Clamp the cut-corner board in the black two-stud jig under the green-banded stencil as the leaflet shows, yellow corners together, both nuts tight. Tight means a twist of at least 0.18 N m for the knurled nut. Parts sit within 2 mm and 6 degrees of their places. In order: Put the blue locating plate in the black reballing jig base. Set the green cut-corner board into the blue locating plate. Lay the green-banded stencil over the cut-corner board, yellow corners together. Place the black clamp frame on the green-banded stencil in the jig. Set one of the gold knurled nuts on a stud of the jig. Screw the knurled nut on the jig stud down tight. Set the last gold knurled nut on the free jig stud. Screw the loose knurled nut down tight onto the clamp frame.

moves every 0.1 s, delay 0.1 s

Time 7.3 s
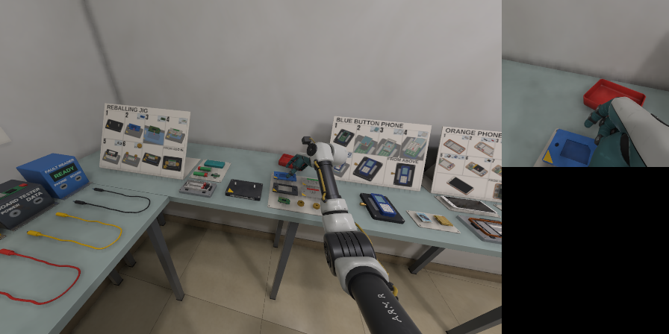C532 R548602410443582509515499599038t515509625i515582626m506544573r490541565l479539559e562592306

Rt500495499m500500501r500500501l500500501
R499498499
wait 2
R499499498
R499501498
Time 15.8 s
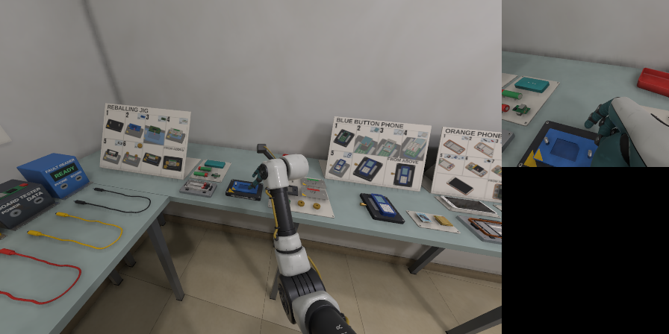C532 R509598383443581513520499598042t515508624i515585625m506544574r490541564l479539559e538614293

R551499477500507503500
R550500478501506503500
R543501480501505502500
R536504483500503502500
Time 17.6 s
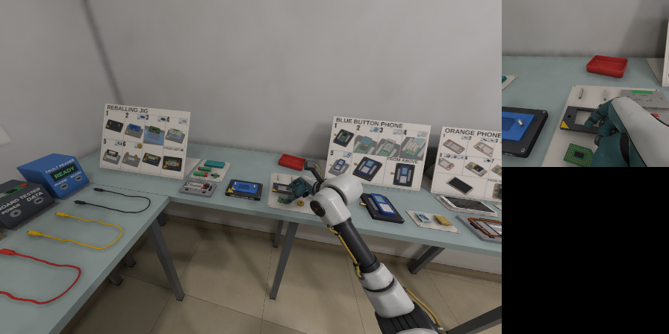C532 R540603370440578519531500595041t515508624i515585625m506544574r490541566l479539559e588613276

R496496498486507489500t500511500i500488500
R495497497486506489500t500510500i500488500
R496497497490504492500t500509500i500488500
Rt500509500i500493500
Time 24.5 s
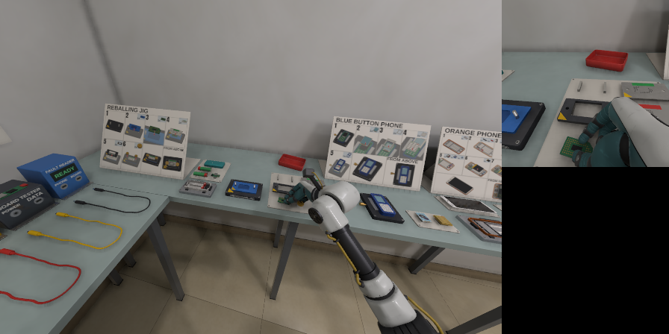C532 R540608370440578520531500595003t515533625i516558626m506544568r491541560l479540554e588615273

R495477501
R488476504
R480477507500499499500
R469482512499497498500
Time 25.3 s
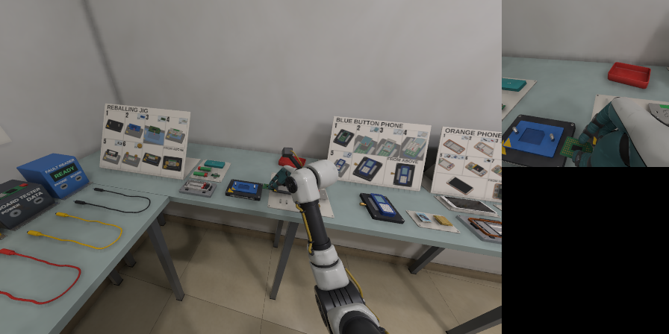C532 R520597378442580515525500597003t515533625i516558626m506544568r491541560l479540554e551616291

R450500519500494496500
R458506516500496497500
R467512512500497499500t500508498i501493498
R480516507t500507498m500500499r499501499l500500499
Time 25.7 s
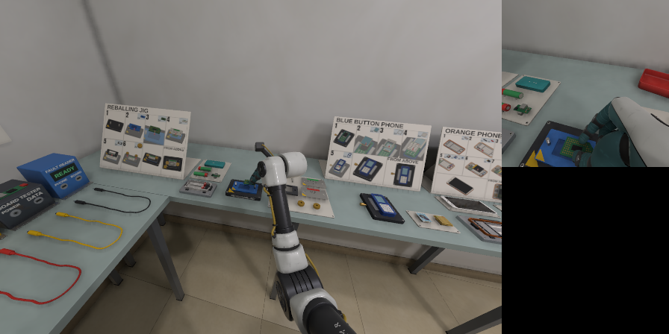C532 R504599385444582510518500598003t515533625i516558626m506544568r491541560l479540554e534612295

R491515503t501506498i501495498
R498511500r499500500l501500500
Rm500500501r500500501
hold
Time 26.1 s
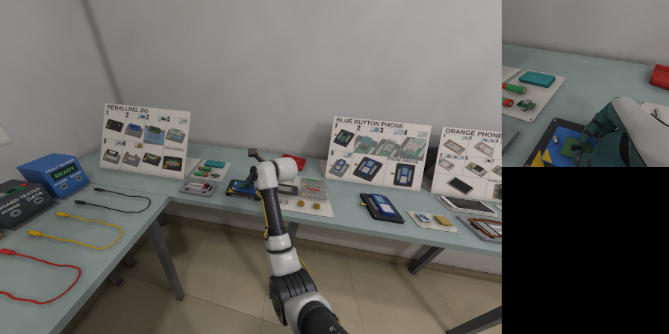C532 R501605386444582510517500599003t515533625i516558625m507544567r490541559l479541554e530613293

hold
hold
R499499500499501498500
R499501500498501497500
R498501500
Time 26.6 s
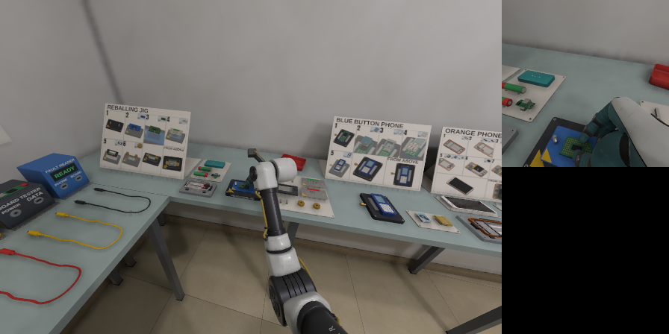C532 R501605386445583509518501598003t515533624i516559625m507544568r490542560l479540554e530613293

R499501499
R499500499
R500501499
R499500499
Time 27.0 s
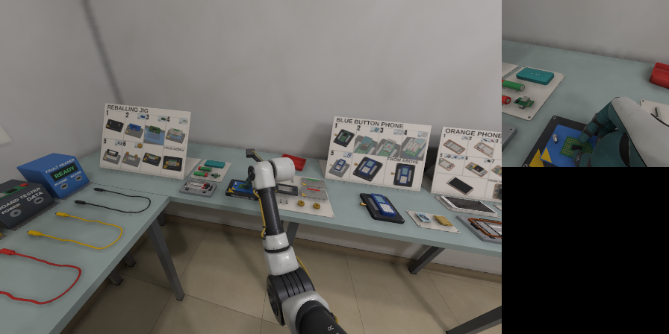C532 R500606387446584509518501598003t515533624i516559625m507544568r490542560l479540554e529613293

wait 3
Rt500505499l500500501
Rt500503499i500496499m500499501r500499502l500499502
Rt500500499i500501500m500499504r500498503l501499503
Rt499498500i499504500m500499504r500499505l501498503
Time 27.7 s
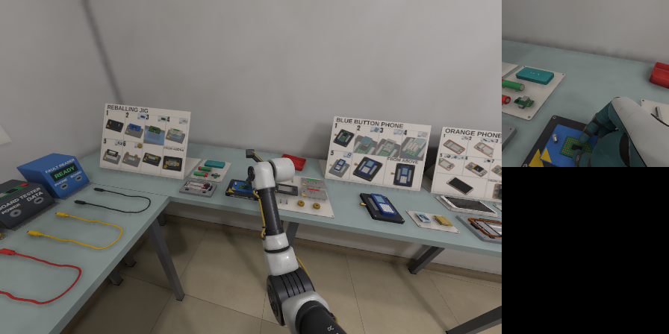C532 R500606387446584509518501598003t515533624i516559625m507544569r490541561l479540556e529613293

R499499499m500499504l500499503
Rt500497500i499505500m500500502r500500502
R499498499m500501502r500500501
R499494499i499504501
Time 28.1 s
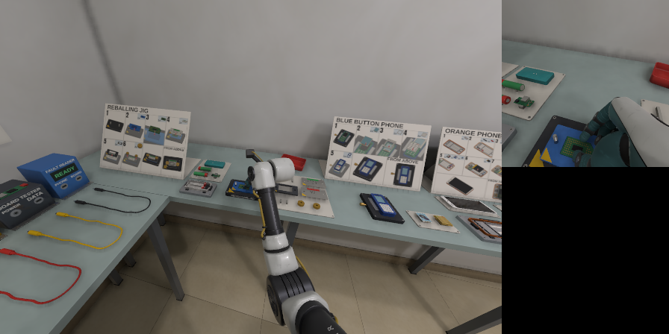C532 R500606387446584509518501598005t515532624i516561625m507543573r490540565l479539559e529613293

R499489499t499497501
R499484499t500502500i500498500
R500484498t500501500i500498499
R500488498
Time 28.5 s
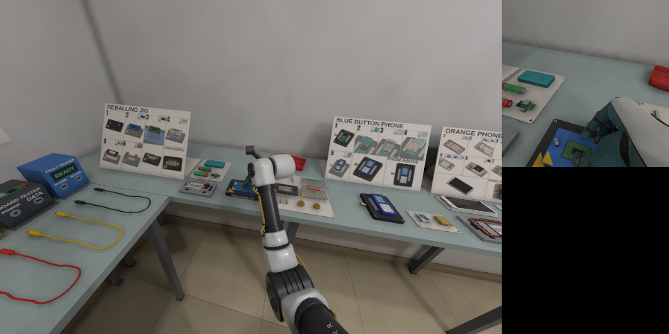C532 R500603387446584509518502598008t515531624i515563626m507544574r490540566l479539559e528612294

hold
hold
hold
R508493501t500486500i500514500
R519488503t500485500i500515500
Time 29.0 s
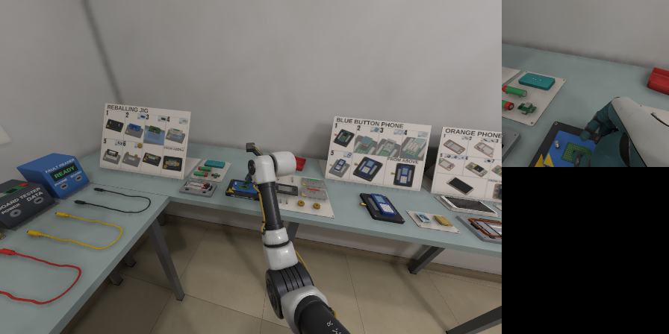C532 R500601387446584509518502598008t515531624i515563625m507544574r490540566l479539559e528610295

R535488506
R546493508500500501500i500505500
R555497510
R558498510501499502500
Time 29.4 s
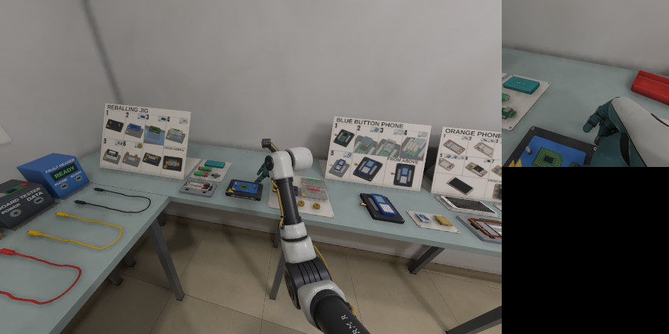C532 R518598390445583509518502598029t515516624i515578625m507544574r490540566l479539559e545608299

R559498510501499503500
R559498510501499503500
R559498510501499503500
R560498510502499503500
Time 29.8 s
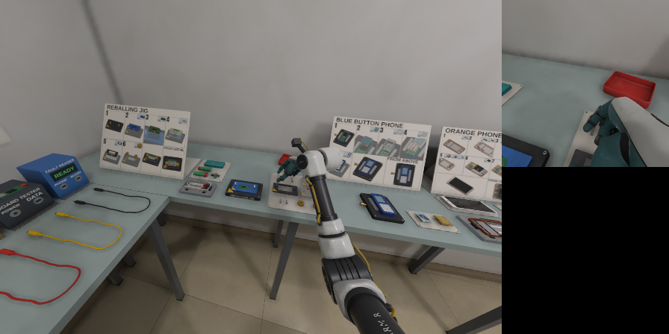C532 R538598394442581509517501599030t515516624i515578625m507544574r490540566l479539559e562605299

R559498510502500503500
R559498510501500503500
R556499510
R553500509501500502500
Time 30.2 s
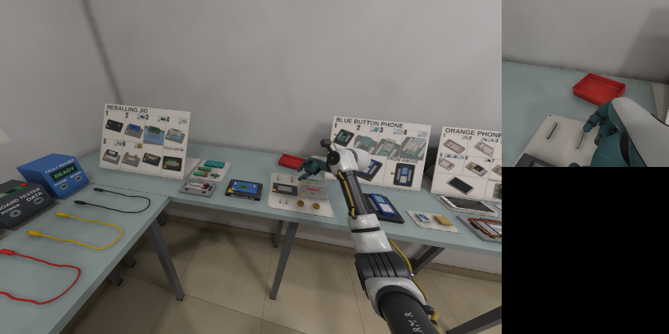C532 R563598399439579509516501599030t515516624i515578625m507544574r490540566l479539559e581595297

R544505507
R533511505
R519514503
R508514501
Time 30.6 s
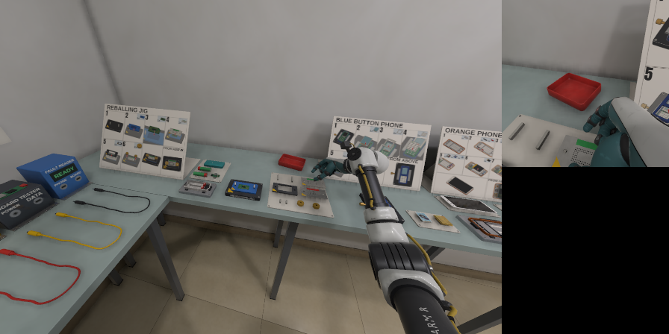C532 R577601402438578509515500599030t515516624i515578625m507544574r490540566l479539559e584590298

R501508499
hold
hold
hold
hold
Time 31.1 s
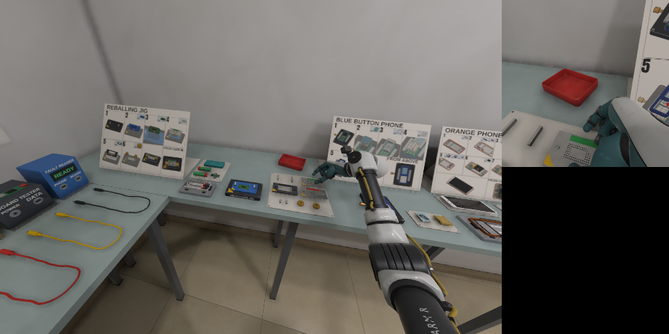C532 R578605402438578510516500599030t515516624i515578625m507544574r490540566l479539559e585590298

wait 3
R498499497
R498501497
R498502497
R499502497
R499503497
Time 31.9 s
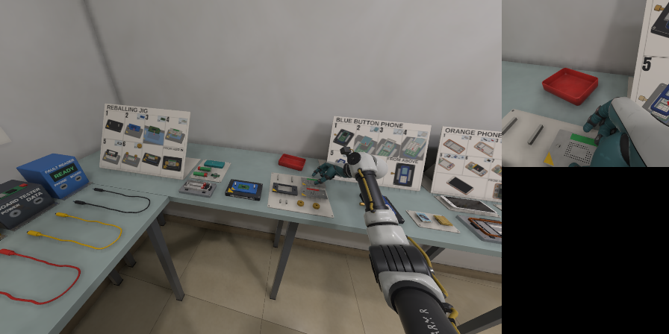C532 R578606402438578510516500599030t515516624i515578625m507544574r490540566l479539559e585591297

R499504497
R499503498
R499503498
R499502498
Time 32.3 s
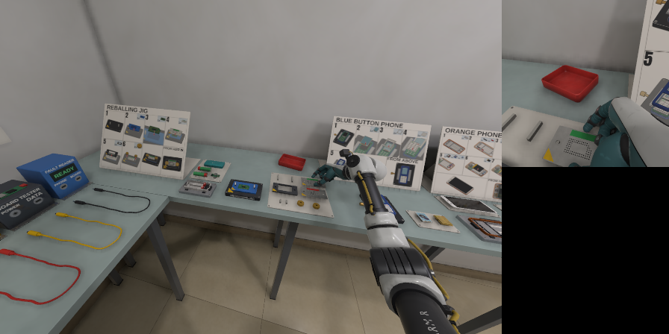C532 R578608401438578510516500599030t515516624i515578625m507544574r490540566l479539559e585592296

R499502498
R499501499
R499501499
R499498498
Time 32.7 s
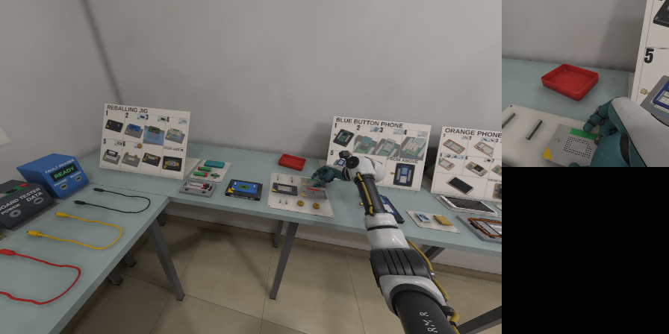C532 R578609402438578510516500599030t515516624i515578625m507544574r490540566l479539559e585592296

Ri499500501
Rt499500501
hold
hold
hold
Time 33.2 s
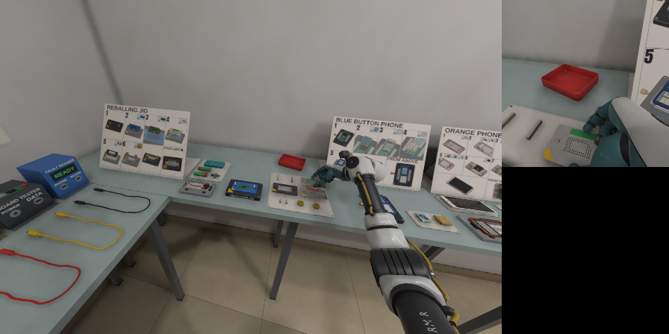C532 R578609402438578510516500599030t515516625i515578626m507544574r490540566l479539559e585592296

Rt500507500i500492500
Rt500513499i500487499
Rt500510499i500490499
Rt500505499i501494499m500500499l500501500
Rt500510498i501489498m500500497r500500497l501501498
hold
Rm500500497r500500497l501501497
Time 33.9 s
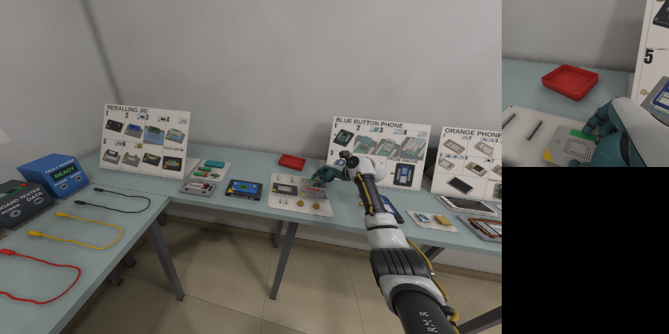C532 R578609402438578510516500599024t516520625i515574626m507544572r490540564l479539558e585592296

Rm500500497r500500497
hold
Rm500500497r500500497l500500498
hold
Rm500500497r500501497l500500498
R499494498
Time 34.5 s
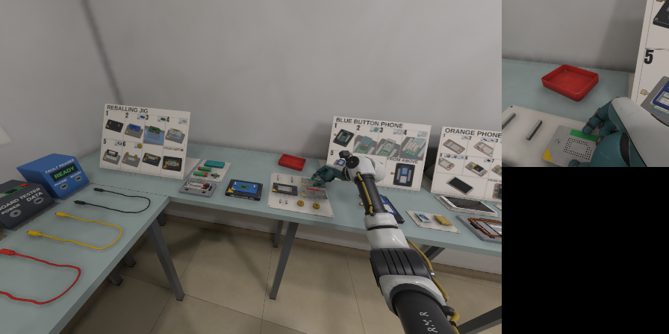C532 R578609402438578510516500599024t516520625i515574626m507544567r490540559l479540554e585592296

R499486498m500500497r500501498l500501498
R494475498t500508498i501491498m500500497
R485466496t500506499i501494499m500501499r499501499
R471469492t500505499m500500501r499501501l500500501
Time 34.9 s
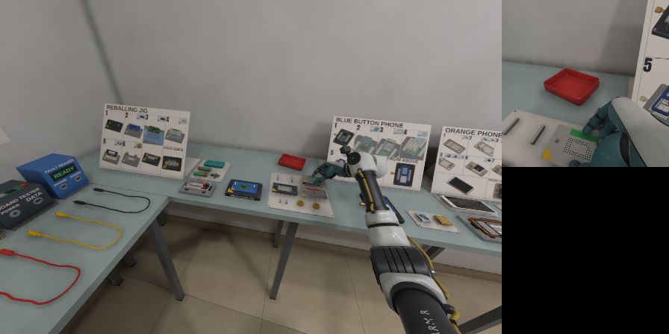C532 R576603401438578510516500599024t515519625i514573626m507544564r490541557l478541552e585591296

R456479489m500500503r500500502
R446490488500500499500t500506499l501499502
R442495488500500498500t500507499i501493499
R442497488500500498500t500508499
